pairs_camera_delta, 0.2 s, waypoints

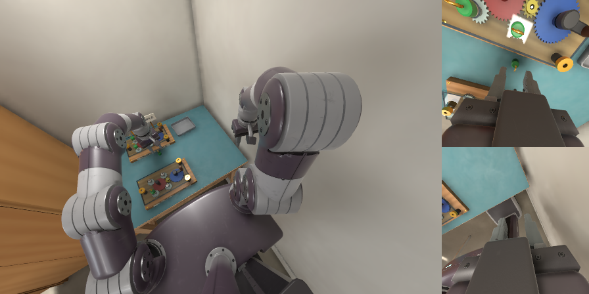R 92 -25 622, 1 53 85, 97 -21 13, 36. L -359 6 811, 1 52 85, 74 -58 34, 36. Base. Camera 764, 0 -52 -85

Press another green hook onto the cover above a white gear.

R: position x=-1 y=-1 z=+1 rotation rx=-0.1 ry=+0.4 rz=+0.7 | L: position x=-1 y=-1 z=+1 | base forward=+0 left=+0 turn_left=+0.0
